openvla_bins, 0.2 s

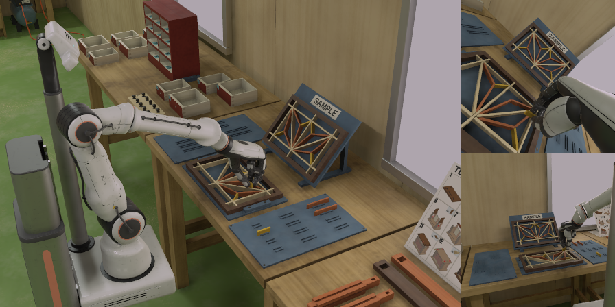R 63 93 2111, 16 86 49, 82 -39 41, 0, tips 21 56 176, 34 77 178, 10 78 178, -14 61 79, -31 60 72. Base. Camera 1233, -2 -86 -51

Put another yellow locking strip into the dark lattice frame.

127 124 134 127 143 137 1 128 128 128 128 128 128 128 128 128 128 128 128 128 128 128 128 128 128
